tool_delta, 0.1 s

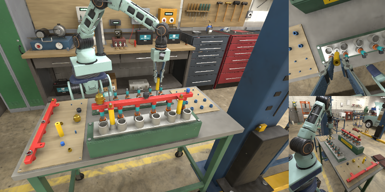R 96 398 827, 0 100 0, -96 0 -26, 20. Base. Camera 567, 1 54 84, 100 -3 0

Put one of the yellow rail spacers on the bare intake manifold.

R500500529500500500480 B500500500
